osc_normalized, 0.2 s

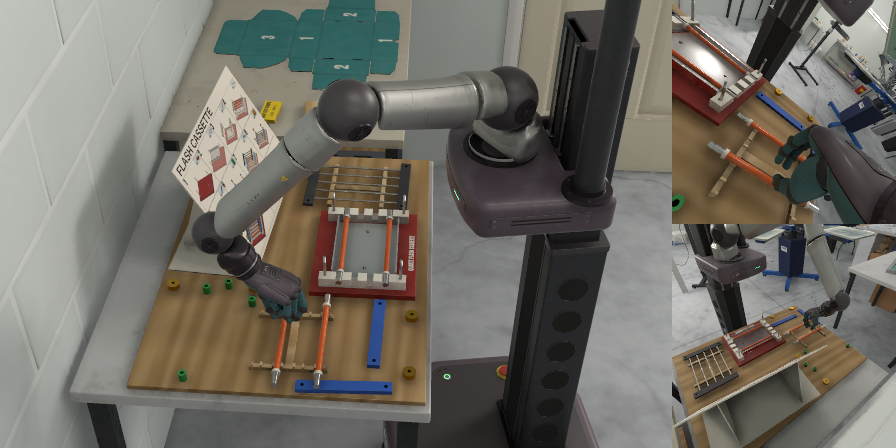R 491 137 84, 1 -1 -100, -98 18 -1, 12, tips 15 33 124, 24 60 125, 6 61 125, -10 40 66, -22 39 60. Base. Camera 482 1424 1345, -6 -77 -63, -100 9 -1

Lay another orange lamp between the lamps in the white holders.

[0.010, 0.008, -0.007, 0.005, 0.008, 0.000, 0.74, 0.000, 0.000, 0.000, 0.000, 0.000, 0.000, 0.000, 0.000, 0.000, 0.000, 0.000, 0.000, 0.000, 0.000, 0.000, 0.000, 0.000, 0.000]
